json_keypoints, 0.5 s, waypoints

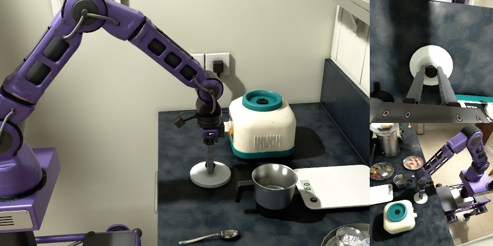R 528 77 34, 0 0 -100, -1 100 0, 27. Camera 435 -931 727, 3 88 -48, 100 -5 -4
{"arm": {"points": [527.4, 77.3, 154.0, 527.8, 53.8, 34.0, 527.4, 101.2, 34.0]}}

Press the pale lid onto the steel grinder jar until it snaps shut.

{"arm": {"points": [557.0, 65.8, 224.0, 557.0, 55.8, 104.0, 557.0, 75.8, 104.0]}}
